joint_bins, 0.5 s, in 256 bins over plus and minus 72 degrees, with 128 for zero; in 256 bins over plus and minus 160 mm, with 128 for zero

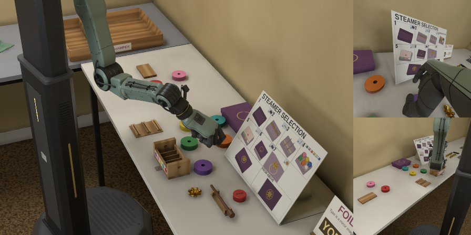R joints 81 9 97 24 -74 -12, 274 -508 98, 25 13 -96, 44 -90 0, 23, tips 22 27 129, 22 86 135, 8 52 85, -14 49 75. Torso joints 736. Base. Camera -875 -1869 1390, 49 67 -55, 80 -59 0

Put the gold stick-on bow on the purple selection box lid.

139 137 112 113 139 127 64 127 124 128 128 131 124 128 128 133 128 128 133 128 128 128 128
